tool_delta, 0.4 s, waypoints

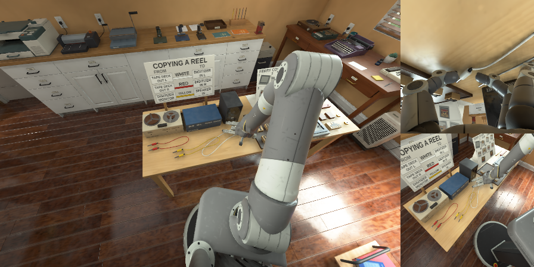R 288 803 555, 13 90 42, -91 -5 41, 34, tips 0 -31 158, 30 121 160, 0 27 160, -30 123 158. Camera 812, 0 82 57, 100 0 0

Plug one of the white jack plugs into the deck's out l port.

R504500507501500499501t500500500i500506493m500500500r500503497
